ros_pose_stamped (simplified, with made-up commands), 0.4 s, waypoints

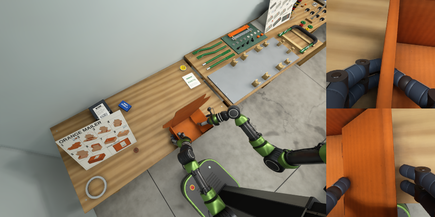R 508 -176 874, 38 4 -92, -13 -99 -10, 65, tips 0 -49 146, 12 33 147, -12 33 147. L 572 58 848, 66 -2 -75, -10 -99 -6, 3, tips 0 16 143, 12 -4 145, -12 -4 146. Base. Camera 480 323 1885, 27 -31 -91, -69 -73 5
right_pose: {position: {x: 0.5085, y: -0.1759, z: 0.8743}, orientation: {x: -0.978, y: 0.074, z: -0.192, w: 0.036}}
right_gripper: {position: 0.0653}
right_thumb: {thumb_x: 0.0000, thumb_y: -0.0494, thumb_z: 0.1456}
right_index: {index_x: 0.0115, index_y: 0.0328, index_z: 0.1466}
right_middle: {middle_x: -0.0115, middle_y: 0.0332, middle_z: 0.1465}
left_pose: {position: {x: 0.5719, y: 0.0583, z: 0.8482}, orientation: {x: -0.934, y: 0.058, z: -0.352, w: 0.009}}
left_gripper: {position: 0.0029}
left_thumb: {thumb_x: 0.0000, thumb_y: 0.0159, thumb_z: 0.1425}
left_index: {index_x: 0.0115, index_y: -0.0040, index_z: 0.1453}
left_middle: {middle_x: -0.0115, middle_y: -0.0041, middle_z: 0.1456}
base: {forward: 0.0000, left: 0.0000, turn_left: 0.000}

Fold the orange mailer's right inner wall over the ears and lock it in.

right_pose: {position: {x: 0.5262, y: -0.1799, z: 0.8619}, orientation: {x: -0.963, y: 0.078, z: -0.260, w: -0.011}}
right_gripper: {position: 0.0587}
right_thumb: {thumb_x: 0.0000, thumb_y: -0.0505, thumb_z: 0.1446}
right_index: {index_x: 0.0115, index_y: 0.0249, index_z: 0.1466}
right_middle: {middle_x: -0.0115, middle_y: 0.0254, middle_z: 0.1465}
left_pose: {position: {x: 0.5718, y: 0.0589, z: 0.8342}, orientation: {x: -0.934, y: 0.062, z: -0.353, w: 0.007}}
left_gripper: {position: 0.0000}
left_thumb: {thumb_x: 0.0000, thumb_y: -0.0051, thumb_z: 0.1324}
left_index: {index_x: 0.0115, index_y: 0.0168, index_z: 0.1344}
left_middle: {middle_x: -0.0115, middle_y: 0.0165, middle_z: 0.1347}
base: {forward: 0.0000, left: 0.0001, turn_left: 0.000}
